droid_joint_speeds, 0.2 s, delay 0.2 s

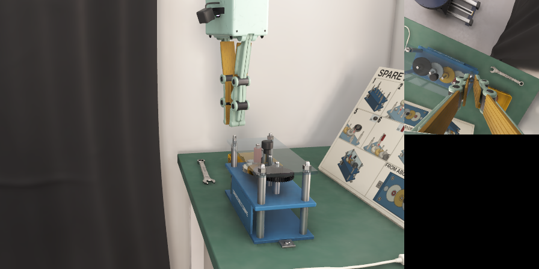R joints 40 46 85 0 49 -145, 708 -570 186, 0 0 -100, 96 27 0, 12. Torso joints 202. Base. Camera -143 -348 370, 95 -17 -25, -18 -98 0

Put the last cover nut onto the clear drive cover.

[0.00, 0.01, 0.01, 0.00, -0.02, -0.03, 1.00, 0.000, 0.000, 0.000, 0.00]
